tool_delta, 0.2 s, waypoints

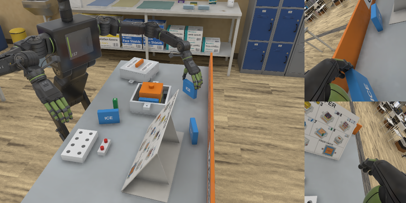R -372 567 760, 0 100 0, 77 0 -64, 96, tips 15 -25 116, 21 118 116, 4 119 118, -12 119 114, -28 112 97. L 218 747 1276, 0 100 0, -50 0 87, 96, tips 16 13 122, 21 -112 121, 4 -111 123, -12 -106 122, -29 -104 103. Base. Camera 865, -1 57 82, 100 1 0

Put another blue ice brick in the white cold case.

R500500500t500500500i500500500m500500500r500500500l499502498 L531503465501501515499t499484503i500517505m500509502r500500500l500500500 B500500500
